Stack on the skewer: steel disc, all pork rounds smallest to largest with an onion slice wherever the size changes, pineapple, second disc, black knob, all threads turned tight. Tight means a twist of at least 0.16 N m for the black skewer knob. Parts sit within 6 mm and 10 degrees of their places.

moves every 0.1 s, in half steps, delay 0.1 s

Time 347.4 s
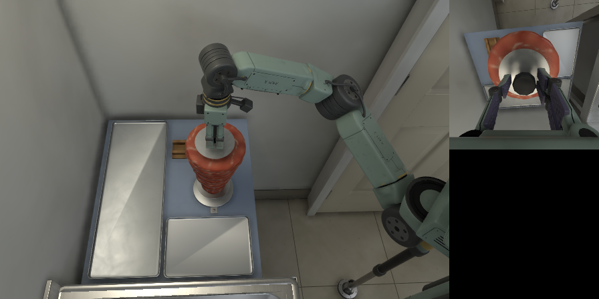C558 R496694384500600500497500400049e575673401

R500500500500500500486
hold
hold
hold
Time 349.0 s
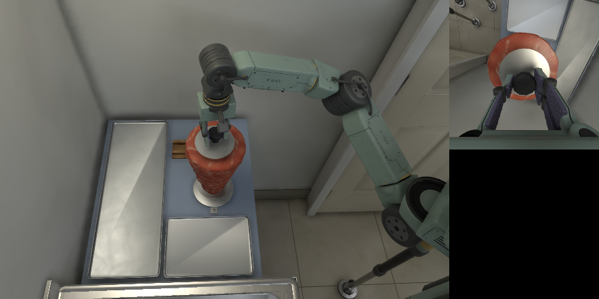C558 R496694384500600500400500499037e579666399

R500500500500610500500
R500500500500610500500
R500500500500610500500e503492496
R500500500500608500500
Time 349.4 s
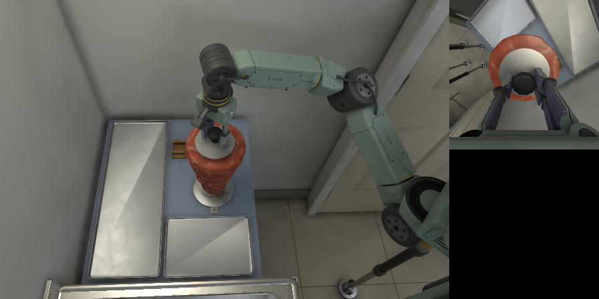C558 R496694384500600500425500566037e581662398

R500500500500610500500e498502502
R500500500500608500500
R500500500500608500500e502494498
R500500500500608500500e498504502
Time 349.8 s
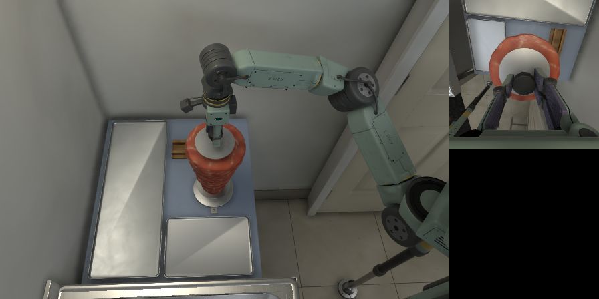C558 R496694384500600500508500600037e581661397

R500500500500608500500
R500500500500610500500e498502500
R500500500500608500500
R500500500498608500500e500502502
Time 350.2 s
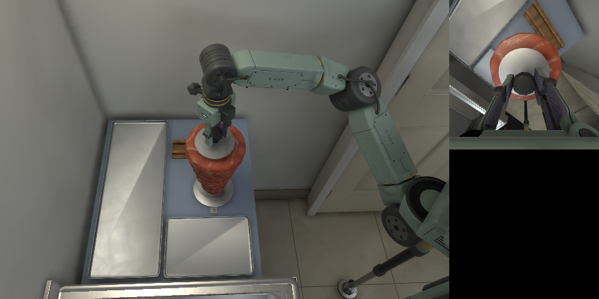C558 R496694384500600500578500562037e581661397

R500500500500612500500e497506504
R500500500500610500500
R500500500500608500500e500502500
R500500500500610500500
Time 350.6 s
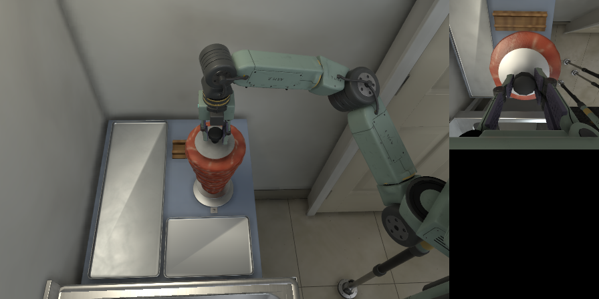C558 R496694384500600500599500484037e581662397

R500500500500608500500
R500500500500608500500
R500500500500592500500
R500500500500550500500
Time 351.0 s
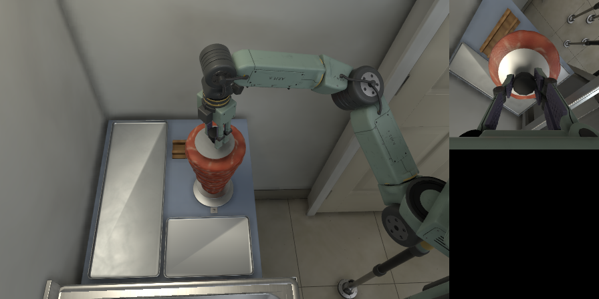C558 R496694384500600500557500418037e582658395

hold
R500500500500502500500
hold
hold
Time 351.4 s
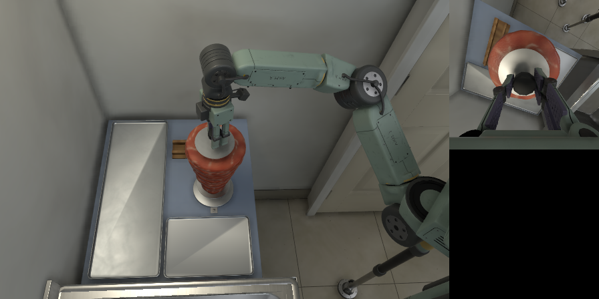C558 R496694384500600500545500411037e583657395

R500500500500500500511
hold
hold
hold
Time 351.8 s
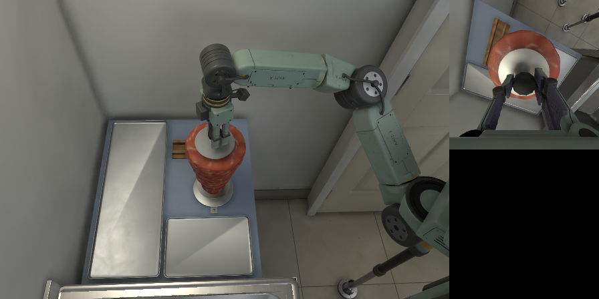C558 R496694384500600500545500411045e583657395

hold
hold
R500500500500482500500e496510507
R500500500500440500500
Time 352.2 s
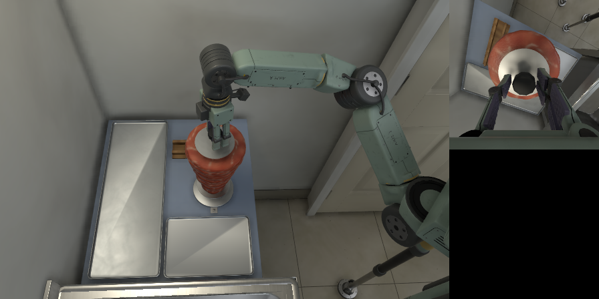C558 R496694384500600500549500413049e582658396

R500500500500406500500
R500500500500394500500
R498500500500392500500
R500500500500390500500
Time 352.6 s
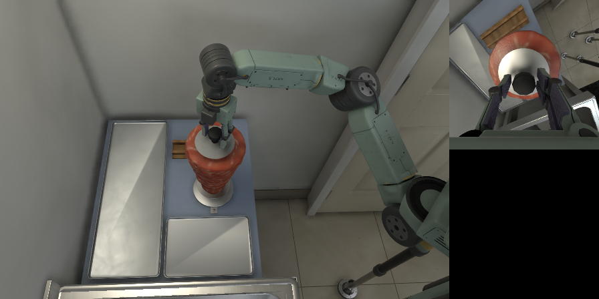C558 R496694384500600500596500471049e580663398

R500500500500390500500
R500502500500390500500
R500500500500392500500
R500500498500392500500
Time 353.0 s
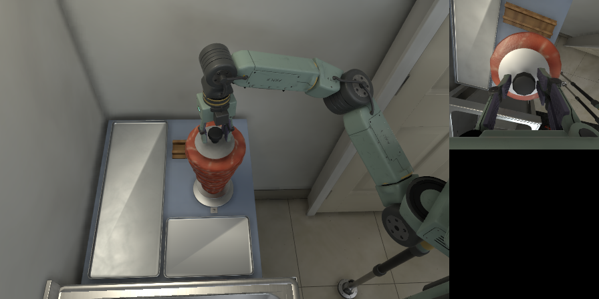C558 R496694384500600500586500551049e578667400

R500500500500390500500
R500502500500390500500
R500500500500390500500
R500500500500392500500
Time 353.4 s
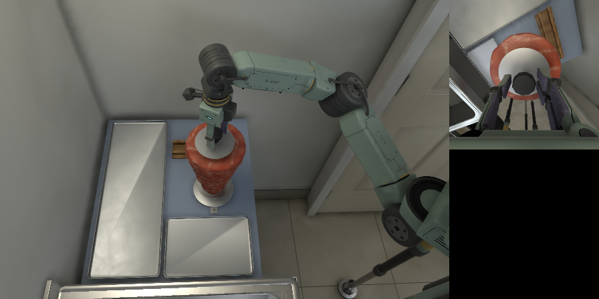C558 R496694384500600500520500598049e577671400

R500500500500392500500e500502500
R500500500500392500500
R500500500500392500500
R498500500500392502500e502494498
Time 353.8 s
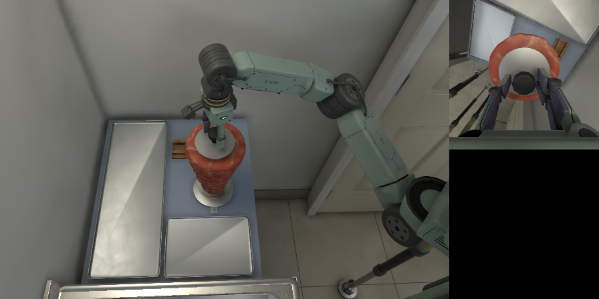C558 R496694384500600500442500582049e576672401

R500500500500390500500
R502498500502394500500
R500500500500392500500e500500500
R500502500500392500500e504490499
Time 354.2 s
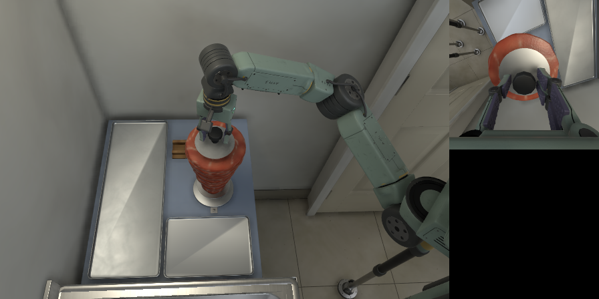C558 R496694384500600500401500511049e576672401

R500500500500394500500
R500500500500390500500
R498500500500392500500e502494498
R500500500500390500500
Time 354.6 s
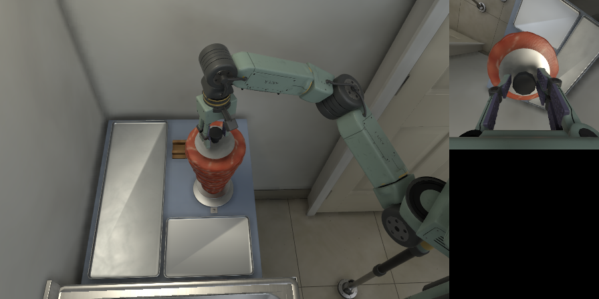C558 R496694384500600500424500435049e576671401

R502498500500392500500
R500502500500392500500
R498502500500410500500e496504499
R500500500500452500500
